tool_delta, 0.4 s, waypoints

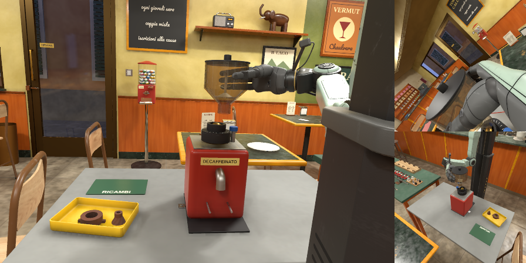R 98 -3 806, -98 9 -15, -15 0 99, 115, tips 19 -16 146, 27 130 146, 5 129 148, -16 129 144. Camera 418, 1 21 98, 100 -5 0

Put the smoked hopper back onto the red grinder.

R492492525500501500499t499517505i500492503m500492501r500495501
